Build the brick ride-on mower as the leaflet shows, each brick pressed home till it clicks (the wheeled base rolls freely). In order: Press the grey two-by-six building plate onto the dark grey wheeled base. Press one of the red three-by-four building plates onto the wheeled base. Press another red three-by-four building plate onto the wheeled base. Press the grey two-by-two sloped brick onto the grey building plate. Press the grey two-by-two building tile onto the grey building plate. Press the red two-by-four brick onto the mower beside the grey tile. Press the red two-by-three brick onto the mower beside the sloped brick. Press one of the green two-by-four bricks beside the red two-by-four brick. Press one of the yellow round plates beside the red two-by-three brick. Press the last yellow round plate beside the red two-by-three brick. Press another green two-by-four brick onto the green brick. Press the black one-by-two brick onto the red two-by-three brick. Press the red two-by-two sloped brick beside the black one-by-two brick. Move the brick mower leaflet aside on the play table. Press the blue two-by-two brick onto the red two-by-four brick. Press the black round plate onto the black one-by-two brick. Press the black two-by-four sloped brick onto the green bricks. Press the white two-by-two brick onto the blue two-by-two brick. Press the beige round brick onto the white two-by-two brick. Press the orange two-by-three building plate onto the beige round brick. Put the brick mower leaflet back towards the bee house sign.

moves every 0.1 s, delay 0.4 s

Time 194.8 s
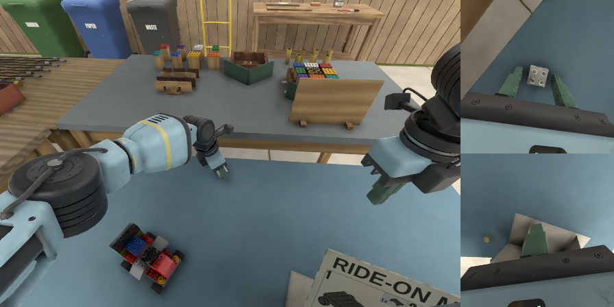C546 R562576297500600500598500521000e634533270 L492637361526596513544500410054e440562290 E493546

L500500500500500500460
L500500500500500500467
L500498500
L500490499
L498482496500501500500e485484503
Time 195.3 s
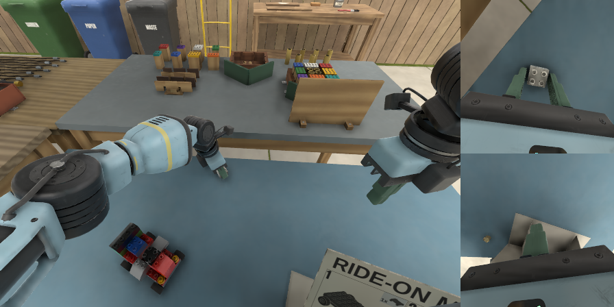C546 R562576297500600500598500521000e634533270 L492637361526596513544500410031e440562290 E493546

L495480484500505500500e470480503
L492482471500509500500e459481500
R500499500 L490483464499511499500e457482497
L487483457499514499500e455482493
